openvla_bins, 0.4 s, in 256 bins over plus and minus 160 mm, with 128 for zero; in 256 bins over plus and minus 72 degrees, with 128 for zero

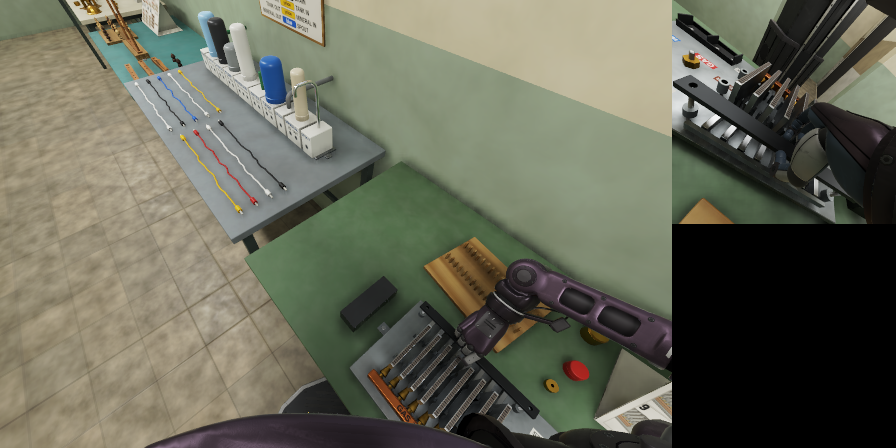R 282 271 548, 0 70 71, -79 43 -43, 8, tips 14 25 91, 15 53 91, 5 38 53, -8 34 48, -17 32 46. Base. Camera 656, 0 -59 -80

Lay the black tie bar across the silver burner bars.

129 131 133 130 127 129 0 128 128 128 128 128 128 128 128 128 128 128 128 128 128 128 128 128 128
